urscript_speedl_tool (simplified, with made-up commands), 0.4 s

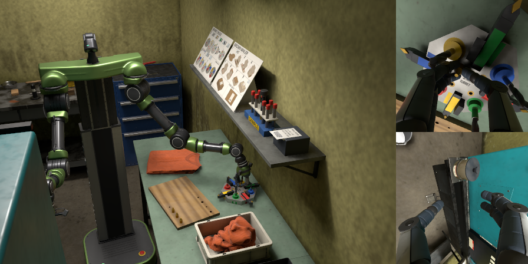R -635 1135 1208, 17 74 -65, 20 -67 -71, 70, tips 0 -44 146, 12 43 147, -12 43 147. L 241 1336 1898, -8 99 15, 70 16 -70, 0, tips 0 7 141, 12 -12 146, -12 -8 145. Base. Camera 1386, -1 46 89, 100 1 0

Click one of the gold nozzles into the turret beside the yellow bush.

right: speedl(in_tool([0.002, 0.000, -0.001, 0.00, 0.00, 0.00]), a=5)
right: rq_move(113)
right: set_thumb([0.000, 0.000, 0.000])
right: set_index([0.000, 0.000, 0.000])
right: set_middle([0.000, 0.000, 0.000])
left: speedl(in_tool([0.007, -0.005, -0.021, -0.32, -0.09, 0.00]), a=5)
left: rq_move(247)
left: set_thumb([0.000, 0.057, 0.029])
left: set_index([0.000, -0.062, 0.028])
left: set_middle([0.000, -0.053, 0.026])
set_base([0.000, 0.000, 0.000])
